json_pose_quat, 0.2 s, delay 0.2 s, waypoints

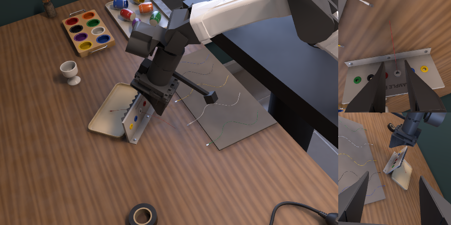R 217 -233 1013, 71 64 -31, 66 -45 60, 75. L 474 -25 869, 32 -27 -91, 79 61 9, 29. Camera 713 549 1547, -27 -61 -75, -86 50 -10
{"right": {"position": [0.217, -0.233, 1.013], "rotation": [0.014, -0.615, -0.526, -0.588], "gripper": 0.075}, "left": {"position": [0.474, -0.025, 0.869], "rotation": [0.209, 0.440, 0.872, -0.052], "gripper": 0.029}}

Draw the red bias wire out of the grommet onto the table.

{"left": {"position": [0.479, -0.029, 0.869], "rotation": [0.206, 0.439, 0.873, -0.054], "gripper": 0.023}}
